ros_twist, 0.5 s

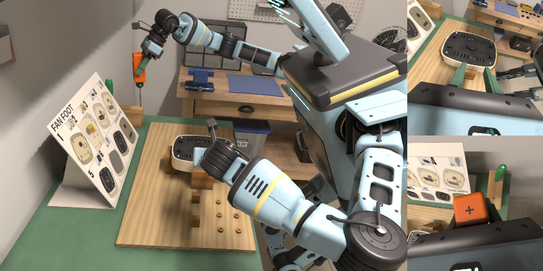R 699 -279 1069, 50 13 -85, 24 -97 -1, 42. L 448 145 972, -6 -86 -52, -100 7 0, 40. Base. Camera 572 849 1450, -11 -86 -50, -99 8 9

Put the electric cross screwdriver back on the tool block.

right_twist: {linear: {x: 0.090, y: -0.121, z: -0.038}, angular: {x: -0.01, y: -0.01, z: -0.57}}
right_gripper: {position: 0.032}
left_twist: {linear: {x: 0.000, y: 0.000, z: 0.000}, angular: {x: 0.00, y: 0.00, z: 0.00}}
left_gripper: {position: 0.040}
cmd_vel: {linear: {x: 0.000, y: 0.000}, angular: {z: 0.000}}
